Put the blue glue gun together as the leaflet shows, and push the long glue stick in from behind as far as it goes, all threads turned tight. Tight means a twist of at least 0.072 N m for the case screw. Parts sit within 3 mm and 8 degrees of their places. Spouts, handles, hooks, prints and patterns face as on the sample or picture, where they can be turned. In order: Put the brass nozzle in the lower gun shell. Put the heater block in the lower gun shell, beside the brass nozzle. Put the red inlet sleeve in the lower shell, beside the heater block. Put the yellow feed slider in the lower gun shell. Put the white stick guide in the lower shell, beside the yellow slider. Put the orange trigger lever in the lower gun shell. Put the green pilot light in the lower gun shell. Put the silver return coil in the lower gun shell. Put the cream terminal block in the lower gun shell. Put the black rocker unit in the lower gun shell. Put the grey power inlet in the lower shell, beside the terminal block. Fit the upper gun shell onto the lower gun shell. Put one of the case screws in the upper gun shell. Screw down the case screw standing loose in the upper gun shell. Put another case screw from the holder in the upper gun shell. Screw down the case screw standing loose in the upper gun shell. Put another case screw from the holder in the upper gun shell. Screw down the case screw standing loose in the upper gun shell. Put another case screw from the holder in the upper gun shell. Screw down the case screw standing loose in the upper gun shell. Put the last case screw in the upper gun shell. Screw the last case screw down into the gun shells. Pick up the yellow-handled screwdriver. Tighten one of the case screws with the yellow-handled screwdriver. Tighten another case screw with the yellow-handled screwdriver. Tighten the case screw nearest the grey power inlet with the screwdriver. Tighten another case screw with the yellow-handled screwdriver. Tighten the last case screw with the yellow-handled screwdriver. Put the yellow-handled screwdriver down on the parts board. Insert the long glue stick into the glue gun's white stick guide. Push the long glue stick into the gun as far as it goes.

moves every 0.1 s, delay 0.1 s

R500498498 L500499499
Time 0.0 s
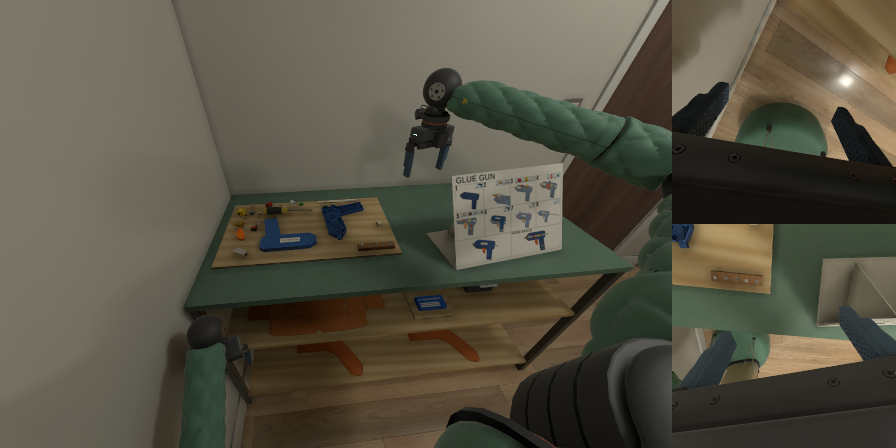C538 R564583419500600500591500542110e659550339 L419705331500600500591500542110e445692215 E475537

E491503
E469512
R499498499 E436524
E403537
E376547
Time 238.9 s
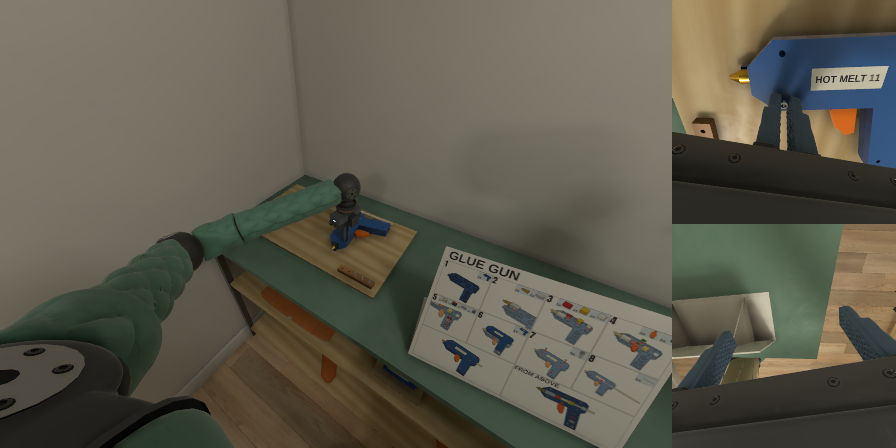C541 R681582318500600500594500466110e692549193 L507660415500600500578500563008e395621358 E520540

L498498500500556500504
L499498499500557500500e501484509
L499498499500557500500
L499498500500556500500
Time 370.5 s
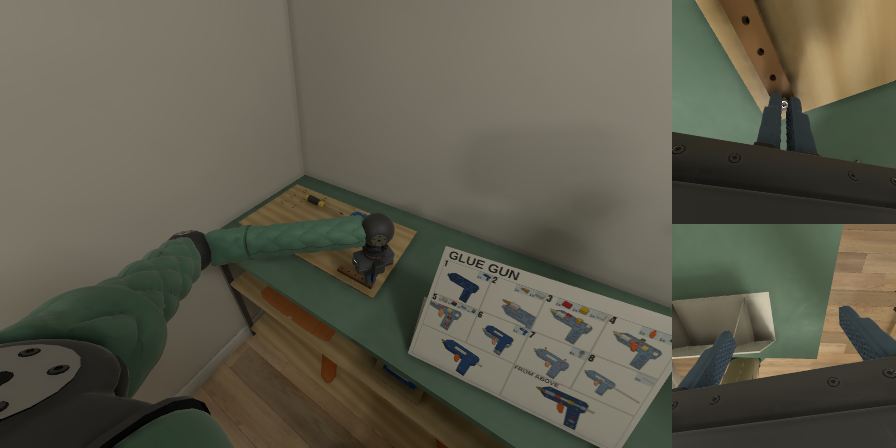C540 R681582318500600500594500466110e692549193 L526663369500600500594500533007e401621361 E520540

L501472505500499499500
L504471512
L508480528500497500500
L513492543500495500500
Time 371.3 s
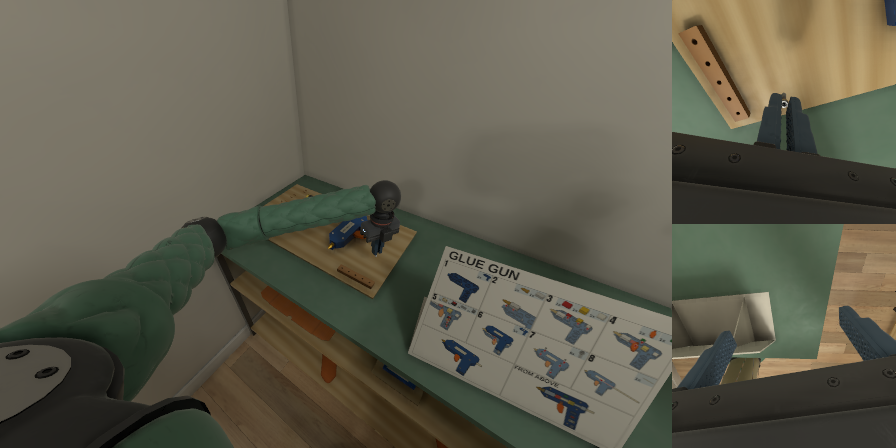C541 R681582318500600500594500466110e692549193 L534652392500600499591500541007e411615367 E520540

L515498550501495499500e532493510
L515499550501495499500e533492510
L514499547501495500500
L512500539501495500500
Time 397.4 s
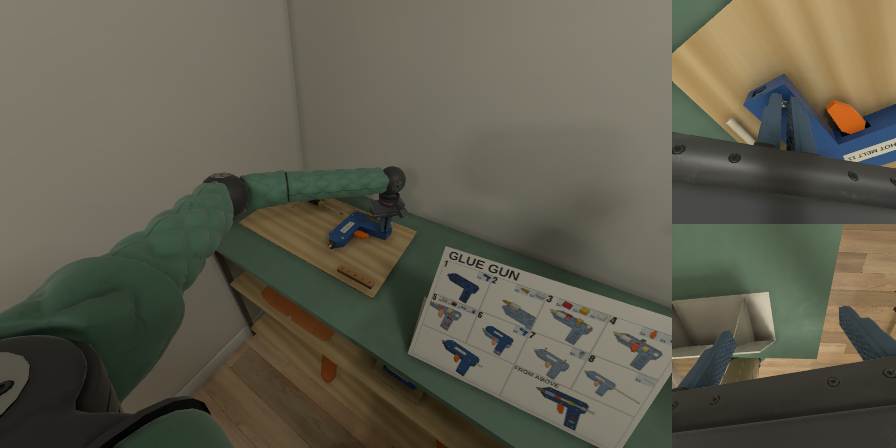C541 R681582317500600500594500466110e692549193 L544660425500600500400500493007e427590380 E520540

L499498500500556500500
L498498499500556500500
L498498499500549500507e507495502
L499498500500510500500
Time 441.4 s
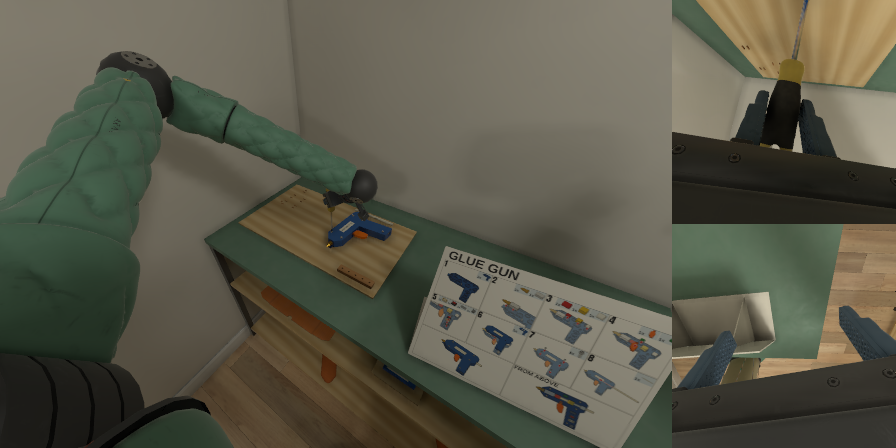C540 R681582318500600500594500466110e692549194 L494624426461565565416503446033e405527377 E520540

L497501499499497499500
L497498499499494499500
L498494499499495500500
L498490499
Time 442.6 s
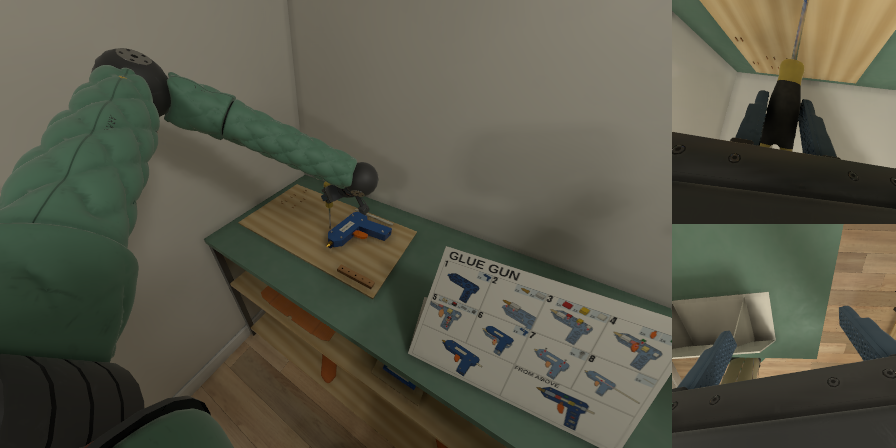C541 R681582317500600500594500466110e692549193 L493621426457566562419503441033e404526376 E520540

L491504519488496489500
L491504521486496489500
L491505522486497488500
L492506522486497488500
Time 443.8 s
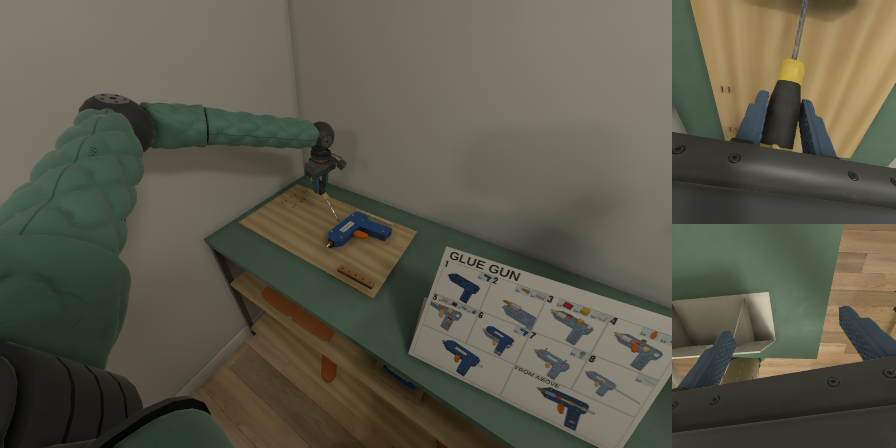C541 R681582317500600500594500466110e692549192 L484633454496600506432502427033e389544373 E520540

L493516521488496486500e515526508
L493516521488496486500
L493516522489496486500
L492517522489496486500
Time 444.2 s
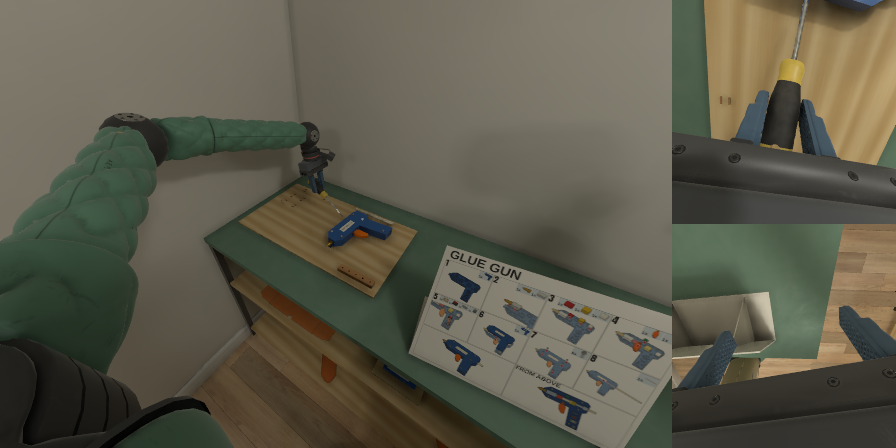C541 R681581317500600500594500466110e692549192 L481639463517598488437501422033e392553375 E520540

L492519523489496486500
L493518523489496486500
L493518522490496486500
L493519521490496486500
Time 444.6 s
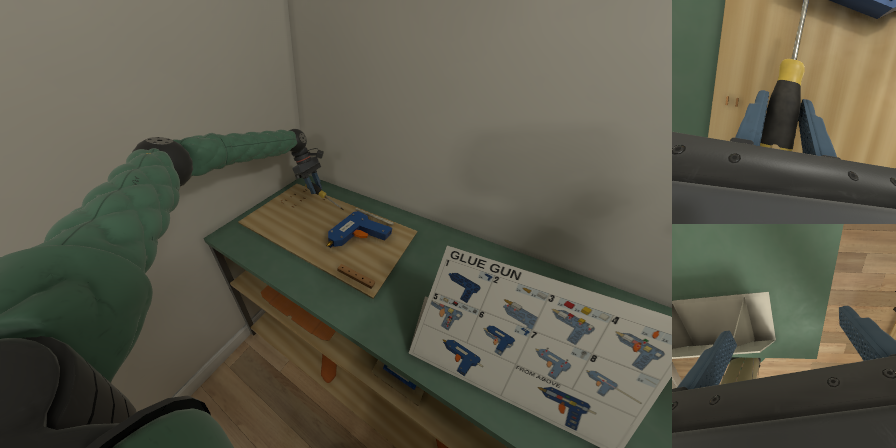C541 R681581317500600500594500466110e692549192 L479647474538589474442501419033e400566377 E520540

L495522516492497489500e557534510
L496526510494498493500
L498524504
L498521498500500499500
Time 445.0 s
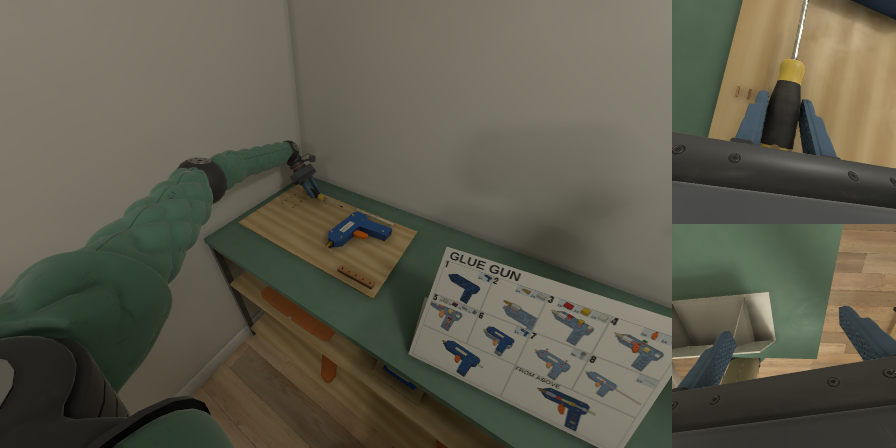C541 R681582317500600500594500466110e692549192 L477659480551579466445500416033e415580380 E520540

L498511497
hold
hold
hold
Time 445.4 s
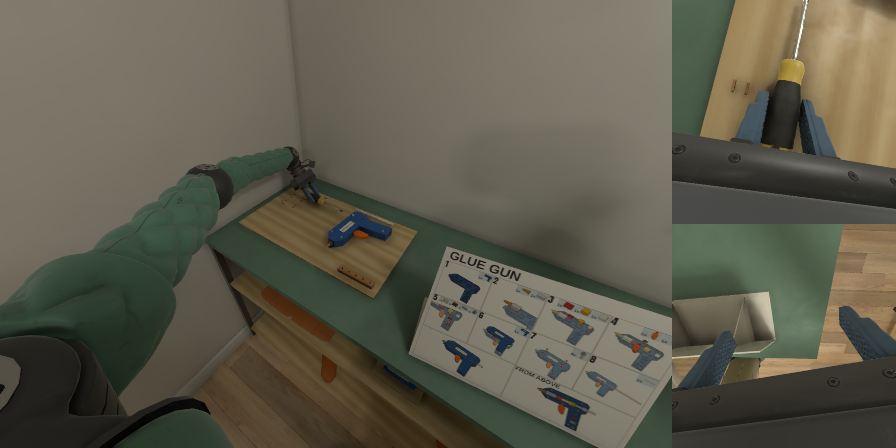C541 R681582317500600500594500466110e692549192 L476663480551579467445500416033e419584379 E520540

hold
L499501498
L499503498
L499504497
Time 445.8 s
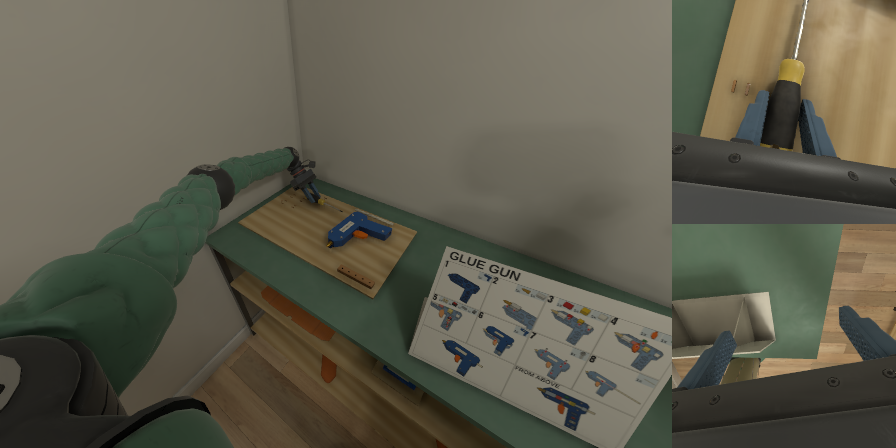C541 R681582317500600500594500466110e692549192 L477664480551579467445500416033e419584380 E520540

L498504497
L498504497
hold
L499497497
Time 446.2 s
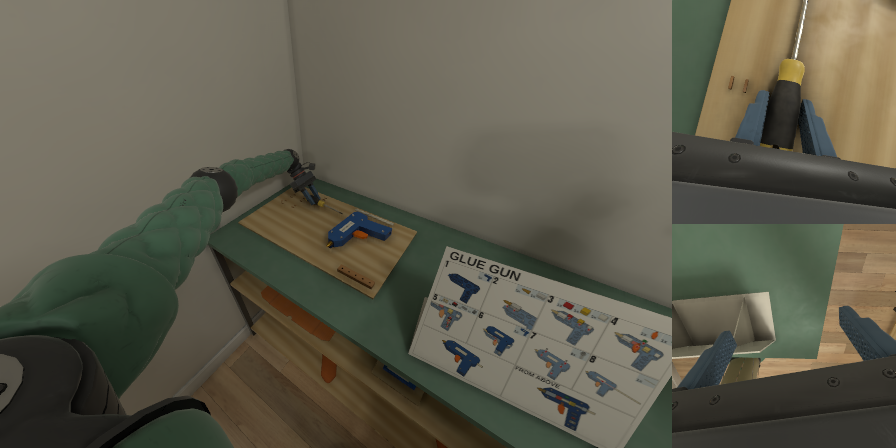C541 R681582317500600500594500466110e692549192 L476666480551579466445500416033e421586379 E520540

hold
hold
hold
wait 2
L499498498500500500512
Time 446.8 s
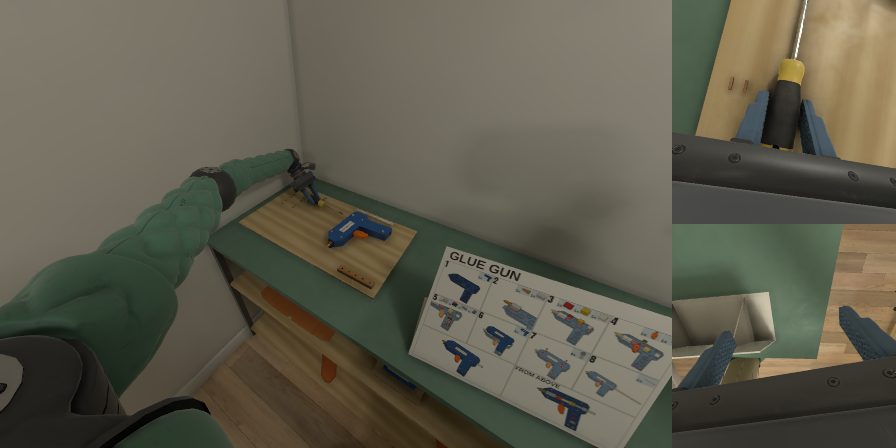C541 R681582317500600500594500466110e692549192 L476666480551579467445500416033e420586379 E520540

hold
hold
hold
hold
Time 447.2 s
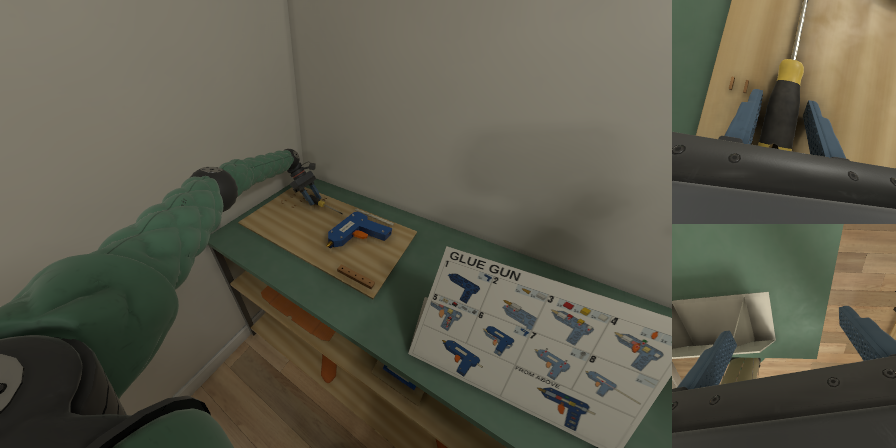C541 R681582317500600500594500466110e692549192 L476666480551579466445500416045e421586380 E520540

hold
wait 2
Re501496507
Re500490508
hold
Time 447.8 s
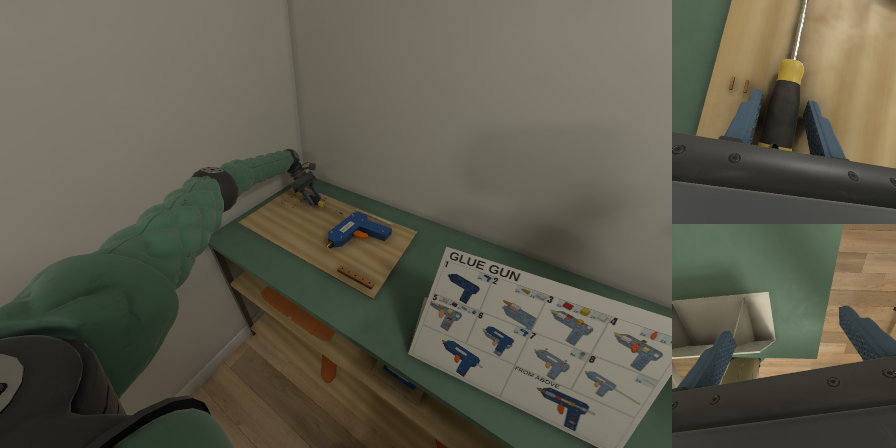C541 R681583317500600500594500466110e692550192 L476667480551579466445500416045e421586379 E520540

Re500491509
hold
Re500489507
hold
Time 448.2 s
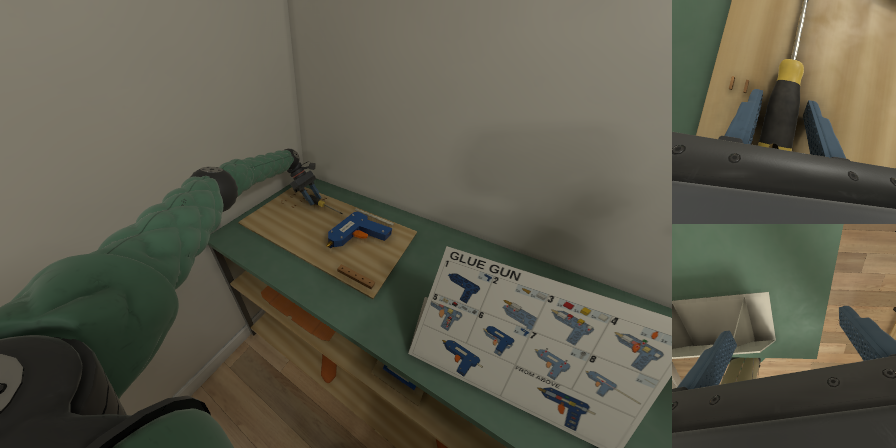C541 R681582317500600500594500466110e692546191 L476666481551579466445500416045e421586380 E520540

Re500489508
hold
Re500489507
Re499486508
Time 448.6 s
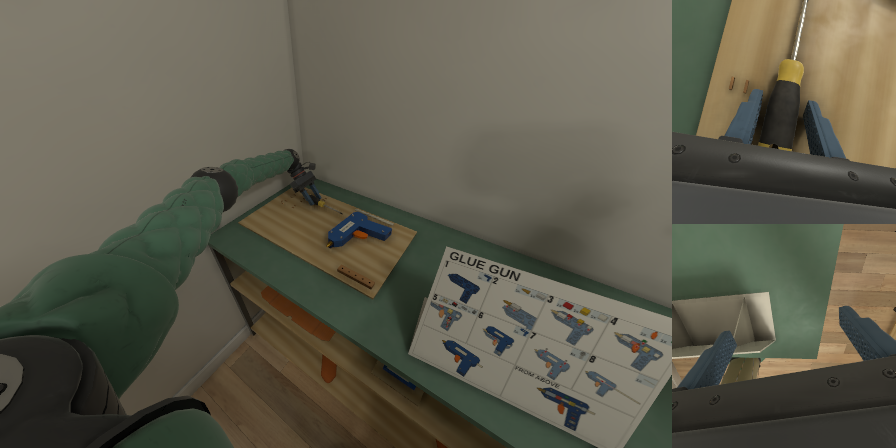C541 R681582317500600500594500466110e692543191 L476666481551579466445500416045e421586380 E520540

hold
Re500488507
Re499483508
hold
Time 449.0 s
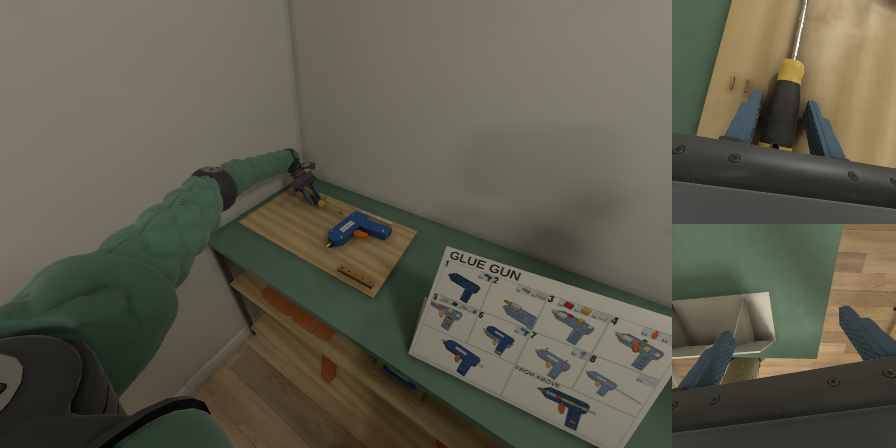C541 R681582317500600500594500466110e691540190 L476666480551579466445500416045e421586379 E520540

Re499486508
Re499483509
Re498481509
Re498482509 L499499497
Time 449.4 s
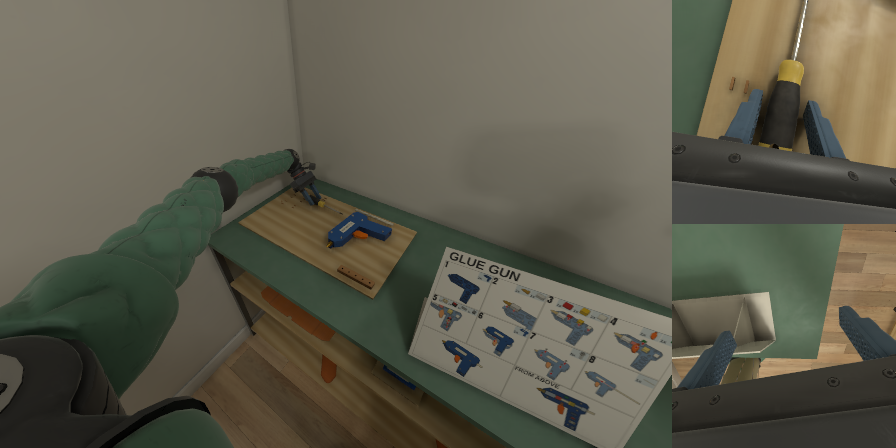C541 R681582317500600500594500466110e690535190 L476666481551579466445500416045e421586380 E520540

Re498482509
Re497479509
Re497479509
hold
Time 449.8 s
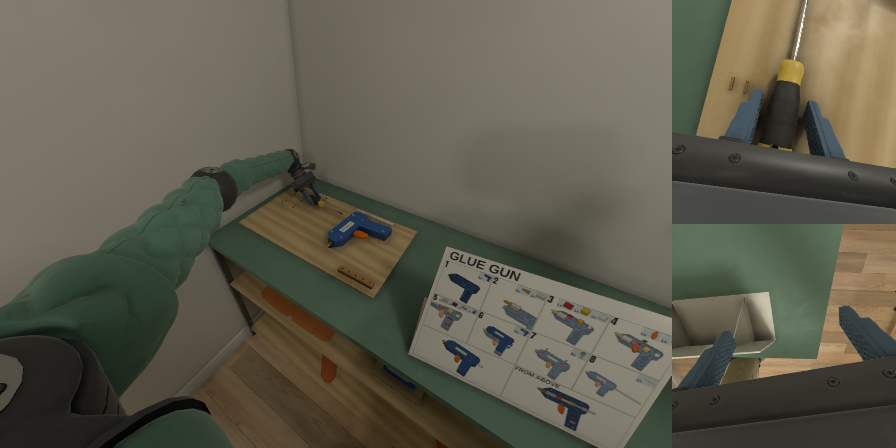C541 R681582317500600500594500466110e689530190 L476666480551579466445500416045e421585380 E520540

hold
hold
hold
L499487498
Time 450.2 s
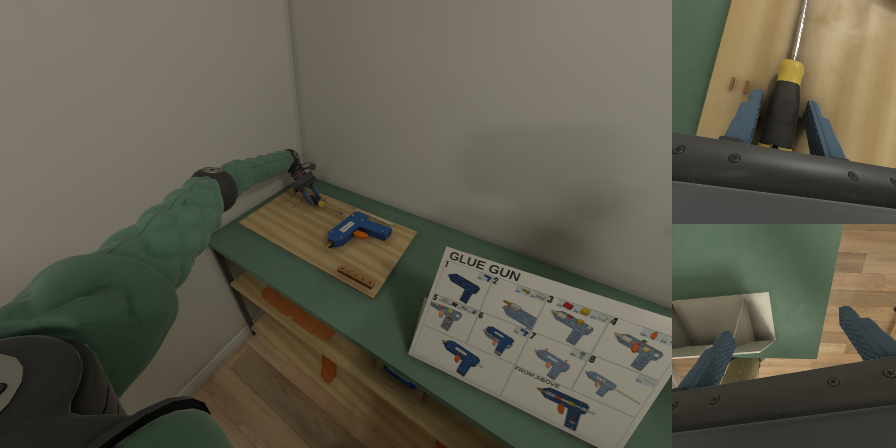C541 R681582317500600500594500466110e689528189 L476666480551579466445500416045e421586380 E520540

L500475498
L504465496
L511465493500500500497
L527476488501500501500e505489503
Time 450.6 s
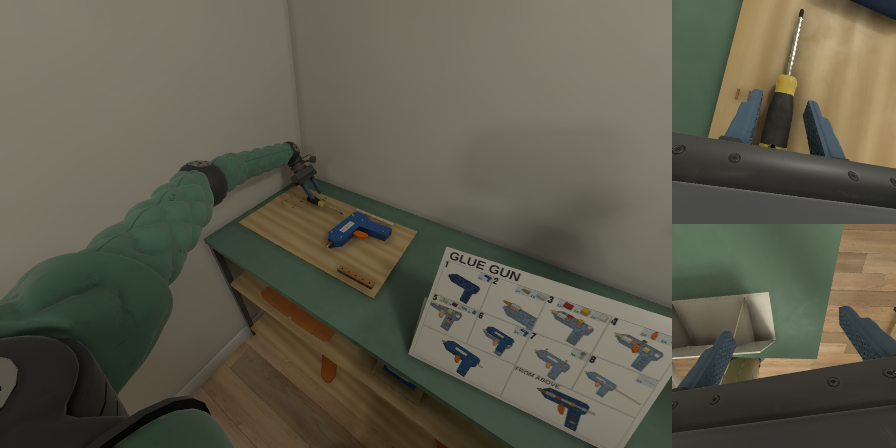C541 R681582317500600500594500466110e689528189 L478656480551579467445500416045e416581379 E520540

L542492482502501503494e513495504
L550499479502501503500e518499505
L550502480502500503497e521502504
L549502480502500502500e525502506
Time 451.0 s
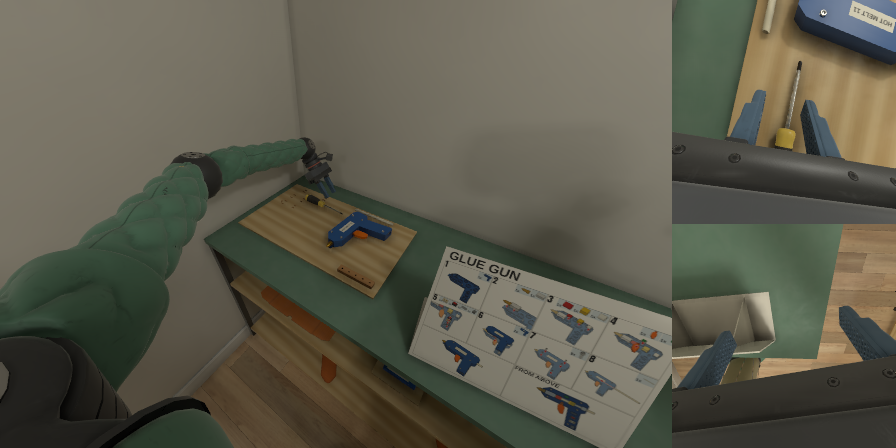C541 R681582317500600500594500466110e689528190 L496652473548582468445500417036e413576380 E520540

L548501479502501502497e528502506
L547501480502501502500e530503505
L549501480502500503500e533503505
L545501481502500503500e535503506
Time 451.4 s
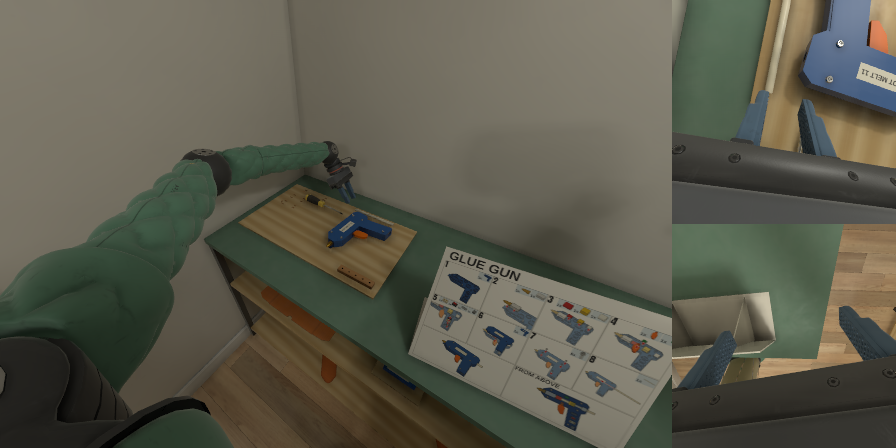C541 R681582317500600500594500466110e689528190 L518654465544585470444500417033e419575381 E520540

L540501482e533504505
L527502488501500501500
L513502493501500501497
L504500497
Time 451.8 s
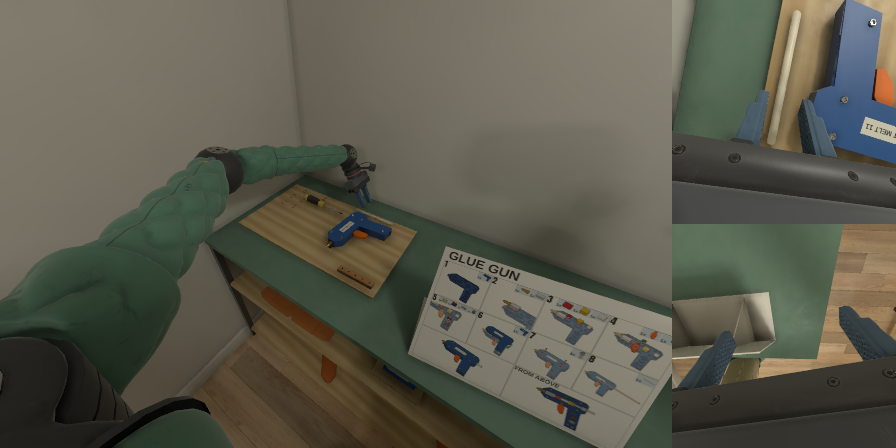C541 R681582317500600500594500466110e688528190 L532655459541587472444500417033e426574383 E520540

L499499499
hold
hold
hold
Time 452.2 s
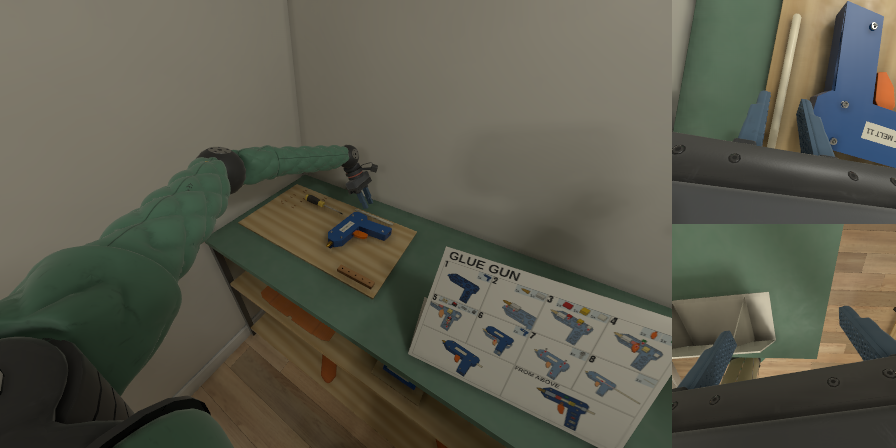C541 R681582317500600500594500466110e689528190 L533656459541587472443500418030e427574383 E520540

hold
hold
L498507499500500500493
L498515500500500500489
L499521500
